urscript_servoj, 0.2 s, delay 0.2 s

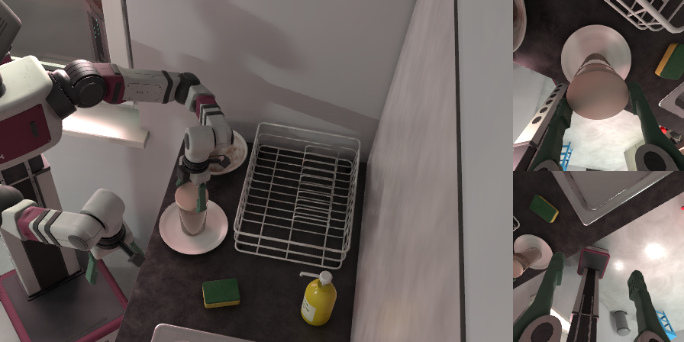R joints 95 -3 28 -160 115 -150, 525 58 342, 0 0 -100, 0 -100 0, 100. L joints 7 67 104 -104 100 -73, 338 361 169, 1 -12 -99, 100 0 1, 89. Torso joints 829. Camera 1255 -163 1594, -49 39 -78, 57 82 6
servoj([1.6581, -0.0531, 0.4819, -2.7941, 2.0067, -2.6203]) # right
rq_move(0) # right
servoj([0.1298, 1.1748, 1.8137, -1.8076, 1.7460, -1.2802]) # left
rq_move(27) # left
set_torso([0.829])

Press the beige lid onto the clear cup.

servoj([1.6539, -0.0546, 0.4941, -2.7963, 2.0136, -2.6168]) # right
servoj([0.1145, 1.1891, 1.8076, -1.7991, 1.7339, -1.2915]) # left
rq_move(77) # left
